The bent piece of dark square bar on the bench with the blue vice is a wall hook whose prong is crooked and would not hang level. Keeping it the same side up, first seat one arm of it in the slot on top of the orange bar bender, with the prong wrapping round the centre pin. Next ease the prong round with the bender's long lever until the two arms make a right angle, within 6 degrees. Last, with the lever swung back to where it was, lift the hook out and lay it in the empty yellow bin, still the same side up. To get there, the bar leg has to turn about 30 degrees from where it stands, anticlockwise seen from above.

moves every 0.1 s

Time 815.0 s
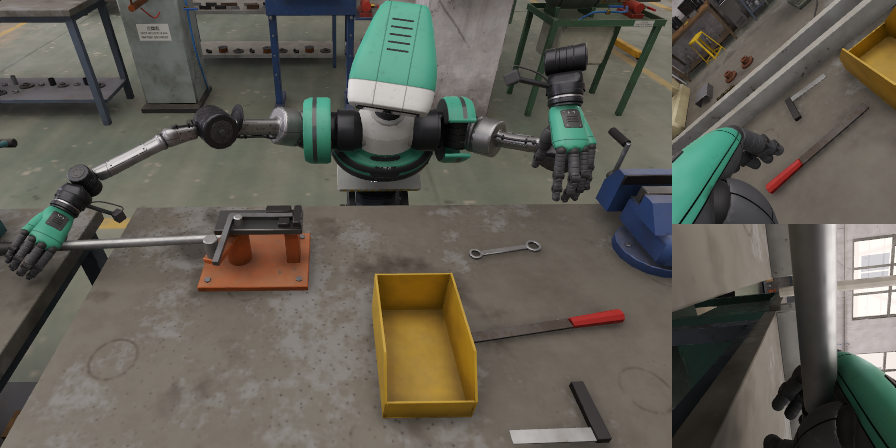C539 R334666413437566459531473409022t514528625i521565625m504565625r488565622l473568609e422626501 L603616426500600500499500600096t515512623i521394624m504394625r487393622l472396602e642634486

Rt503510499
R512499481
hold
hold
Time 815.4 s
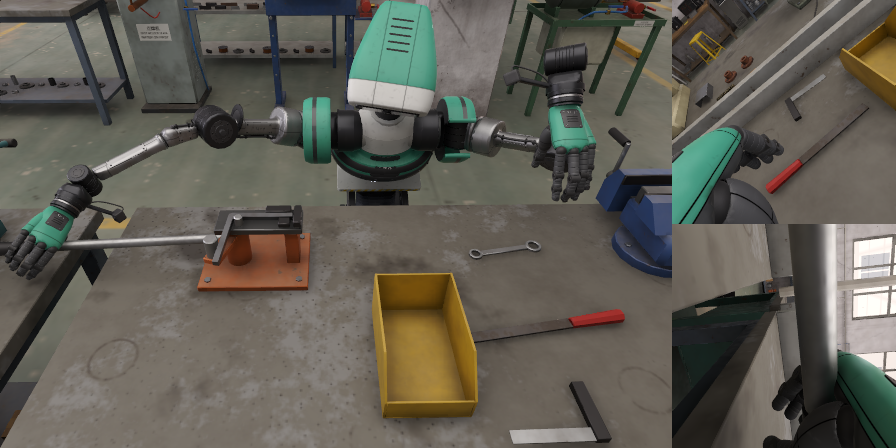C539 R334666413437566459531473409022t514528625i521565625m504565625r488565622l473568609e422625501 L603616426500600500499500600096t515512623i521394624m504394625r487393622l472396602e642634486

R511499481t503511498
hold
hold
hold
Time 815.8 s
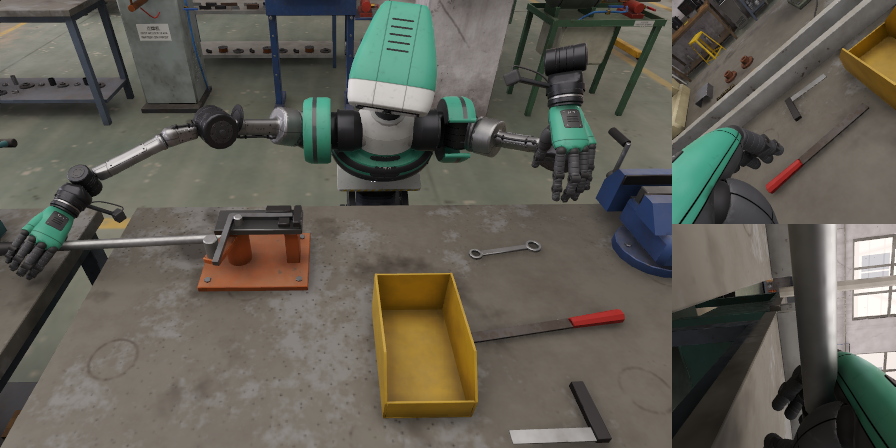C539 R334666413437566459531473409020t515530624i521565625m504565625r488565622l473568609e422626501 L604616426500600500499500600096t515512623i521394624m504394625r487393622l472396602e642634486

Rt503509499
hold
hold
Rt503508499
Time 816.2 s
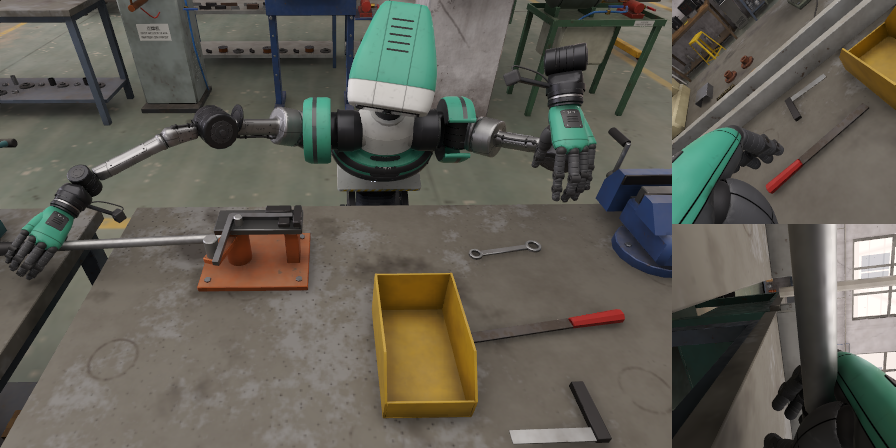C539 R334666413437566459531473409020t515530624i521565625m504565625r488565622l473568609e422626501 L604616426500600500499500600096t515512623i521394624m504394625r487393622l472396602e642634486

hold
hold
hold
hold
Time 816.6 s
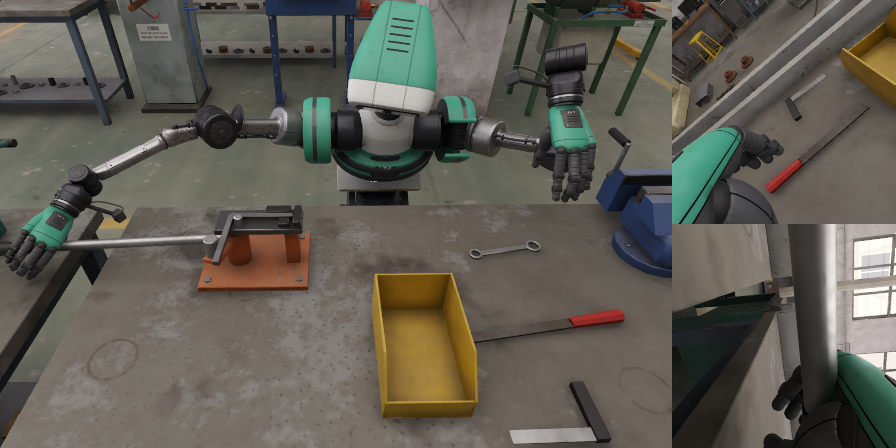C539 R334666413437566459531473409021t515529624i521565625m504565625r488565622l473568609e422626501 L604616426500600500499500600096t515512623i521394624m504394625r487393622l472396602e642634486

hold
hold
hold
hold
